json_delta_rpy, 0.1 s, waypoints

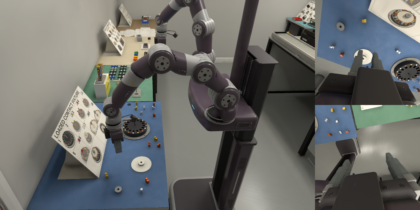R 274 -440 322, -1 0 -100, 0 -100 0, 94. L 514 222 148, -1 0 -100, 28 -96 0, 26. Base. Camera 374 963 877, -4 -83 -56, -100 5 0

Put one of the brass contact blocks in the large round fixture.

{"right": {"position": {"x": -0.5, "y": -0.4, "z": 0.0}, "rotation": {"roll": -0.3, "pitch": -0.4, "yaw": -0.1}}, "left": {"position": {"x": 20.7, "y": 14.6, "z": -24.1}, "rotation": {"roll": -0.2, "pitch": -1.2, "yaw": 6.1}}, "base": {"forward": 0.8, "left": -0.3, "turn_left": 0.0}}
